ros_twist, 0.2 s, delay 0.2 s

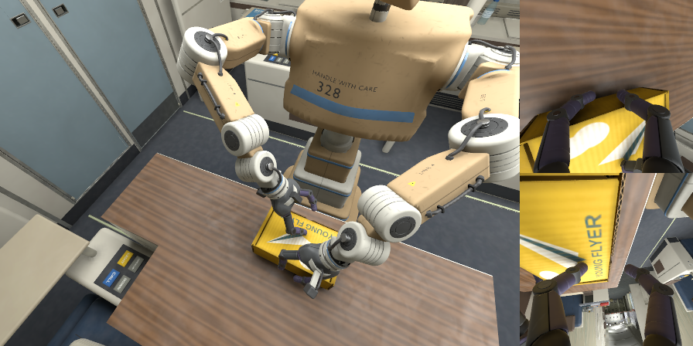R 431 1 88, -9 57 -82, -99 5 14, 55, tips 0 -36 145, 0 35 146. L 569 3 54, 22 -43 -88, -15 -90 41, 32, tips 0 24 146, 0 -24 147. Base. Camera 709 7 683, -50 -26 -82, -41 91 -4

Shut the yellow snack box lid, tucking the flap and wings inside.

right_twist: {linear: {x: -0.003, y: -0.027, z: 0.125}, angular: {x: 0.00, y: 0.00, z: 0.00}}
right_gripper: {position: 0.079}
right_thumb: {thumb_x: 0.000, thumb_y: -0.103, thumb_z: 0.005}
right_index: {index_x: 0.000, index_y: 0.090, index_z: 0.000}
left_twist: {linear: {x: 0.035, y: 0.027, z: 0.137}, angular: {x: 0.00, y: 0.00, z: 0.00}}
left_gripper: {position: 0.057}
left_thumb: {thumb_x: 0.000, thumb_y: 0.089, thumb_z: 0.000}
left_index: {index_x: 0.000, index_y: -0.089, index_z: 0.000}
cmd_vel: {linear: {x: 0.000, y: 0.000}, angular: {z: 0.00}}
